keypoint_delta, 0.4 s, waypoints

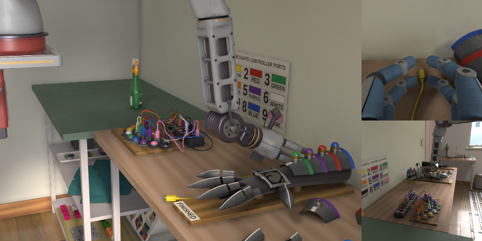R 316 398 1120, 83 42 36, 40 0 -92, 17, tips 18 -17 147, 18 16 146, -18 16 146, -18 -16 147. Base. Camera 451, 0 26 96, 100 -1 0

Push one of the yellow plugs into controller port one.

R511519500499499497491499520t500505499i500496498m500496498r500507498 B500499500
